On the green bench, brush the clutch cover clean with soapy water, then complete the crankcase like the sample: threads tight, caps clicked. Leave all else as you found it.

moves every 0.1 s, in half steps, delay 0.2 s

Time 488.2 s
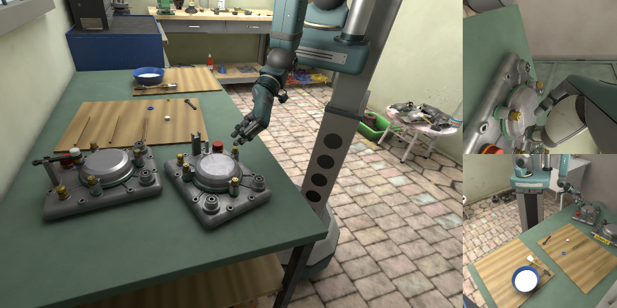C536 R509588385433574490514500401010t515529624i515565625m506543574e539457422

R500522500
R500508500
hold
hold
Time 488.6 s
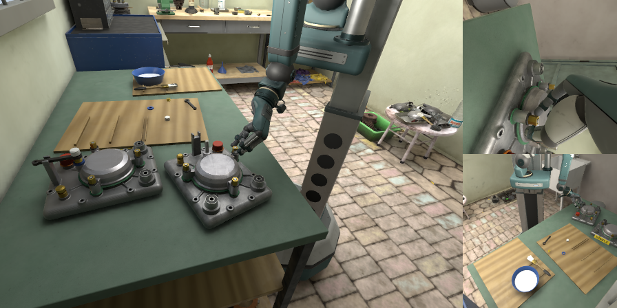C536 R509595385433574490515500401010t515529624i515565625m506543574e537465418

hold
Rt500505500i500495500
hold
Rt500505500i500495500
Rt500504500i500495500
Rt500504500i500499500
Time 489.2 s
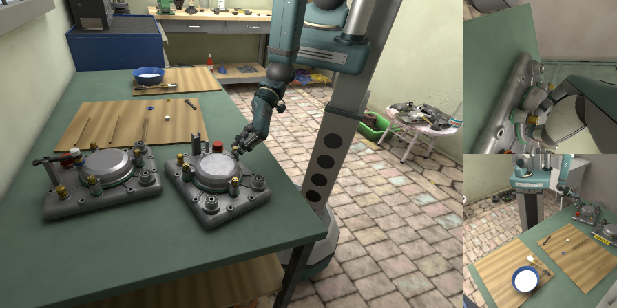C536 R509595385433574490514500401005t515532624i515562626m506543574e537465418

Rt500501500i500498500
Rt502514495i503485494m500500499
Rt503527488i505471486m500500497
Rt505536480i508463478
R500498500501506492500i507464479m500500497
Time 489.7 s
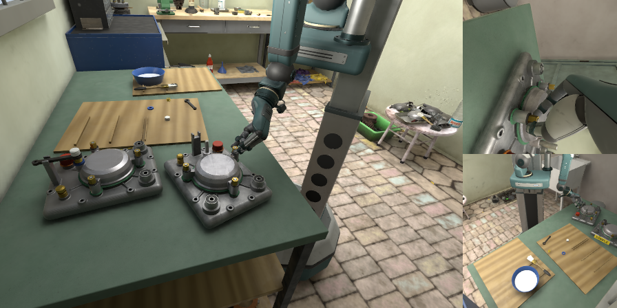C536 R509595385433574490514500401001t515536624i516559626m506543574e537465418

R498498499500512481500m500500497
R496496499502522471500t505535481m500500497
R496496499502528465500m500500497
R494494498501532462500
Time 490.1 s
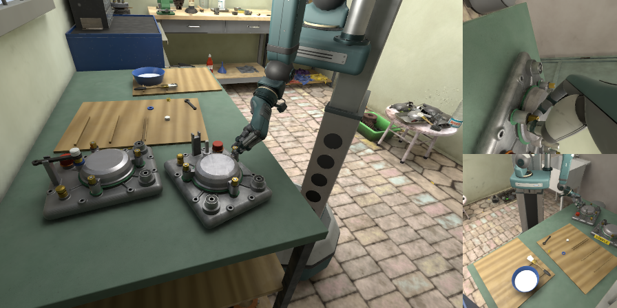C536 R509595385437578493510499401000t515537624i516558625m506544570e537464419

R494494498498536463500m500500497
R494496500496538464500
R494496500493538468500
R494496500492540469500m500500497
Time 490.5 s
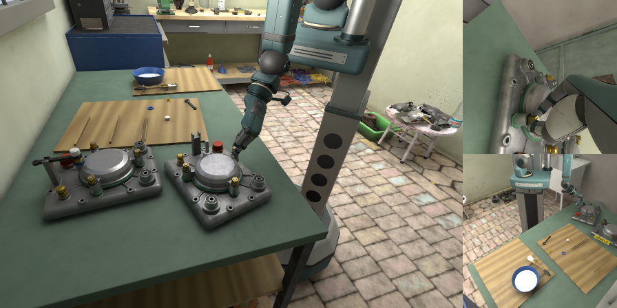C536 R509595385459591504488500401000t514537624i516558625m506544567e538458422

R493496502489540471500
R493498502489540473500
R494498504488540474500t509535481m500501499
R494498504488534479500
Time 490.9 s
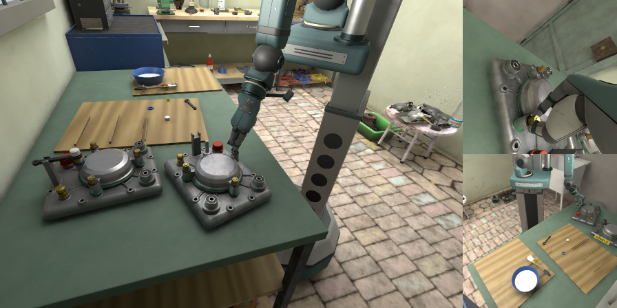C536 R508595384482598507461499408000t512537623i516558625m506544564e537457424

R494498504490526486500
R497498503495514492500
Rt512535481
hold
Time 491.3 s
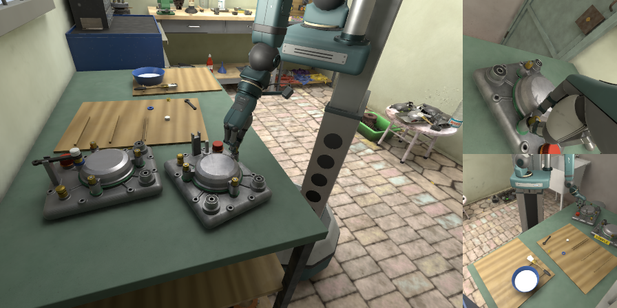C536 R508595384498600501440500420000t511537623i517557625m506545563e536456425

hold
R499498504497506497500
R497498503492516493500
R496498505488526487500t513536481
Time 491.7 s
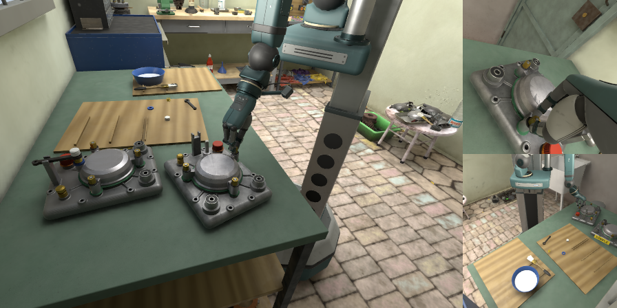C536 R508595384500600500438500421000t511537623i517557625m506545563e536456426

R495498507485534484500
R495500507481538482500
R497500508478538484500
R497500508476536485500
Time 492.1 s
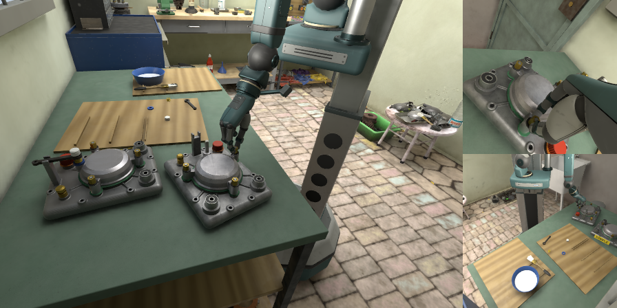C536 R508595385508599491426500433000t511537623i517557625m506545563e535457426

R499500508475536487500t514536480i507465480
R499500508479528488500
R498500506484520492500
R499500504491512497500
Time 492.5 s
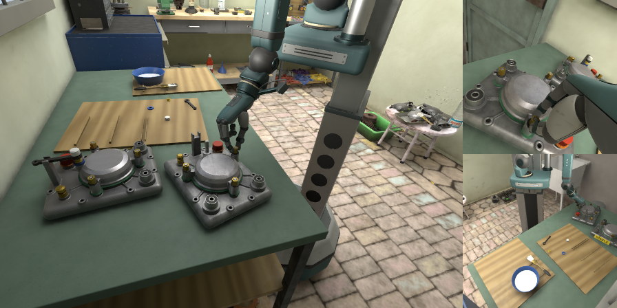C536 R508595385514595472411500454000t511537623i517557625m506545563e533459426

R499500504
hold
hold
Rt508519493i503481492
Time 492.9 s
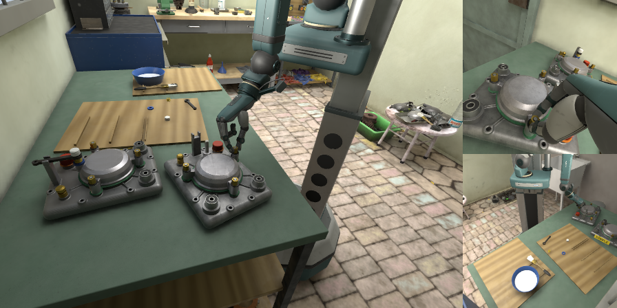C536 R508595385515592463407500463000t512537623i517558625m506545563e532460425

Rt499500500i500499500
Rt499498500i499502500
Rt500496500i499504500
Rt502493500i499506499m500500502
Rt503493500i498506499m500500504
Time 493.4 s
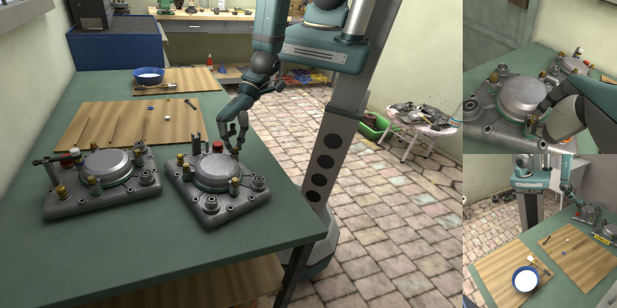C536 R508595385514592463407500463002t511535624i517559626m506545563e532460425

Rt503496501i499503500m500499504
Rm500499507
R500494500i500499500m500500504
R500484500m500501504
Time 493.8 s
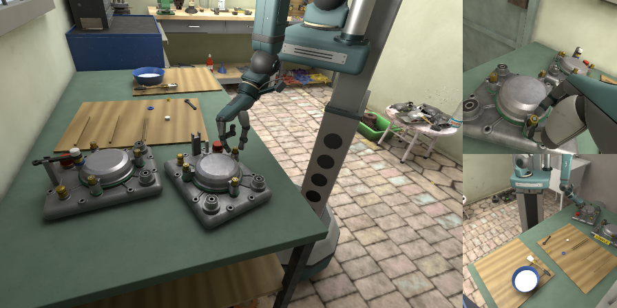C536 R508595385514592463407500463012t514528624i515566625m506544566e532460425

R502472507m500500502
R506464519500502500500m500500502
R506464525500504500500m500500502
R506474525
